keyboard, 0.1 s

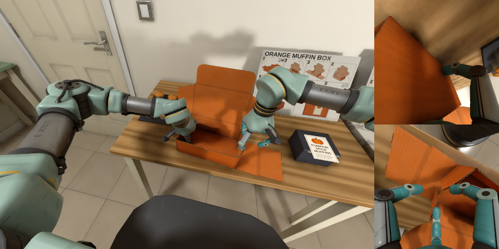R 228 441 360, -1 100 1, -94 -1 33, 57, tips 0 -38 139, 31 18 138, -31 17 138. L 4 503 472, 17 88 45, -92 -2 39, 5, tips 0 19 133, 5 -3 132, -7 -3 132. Base. Head 14 44. Camera 525, 0 70 72, 100 0 0

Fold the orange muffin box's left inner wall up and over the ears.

R> z15 index 0 1 0 L> x5
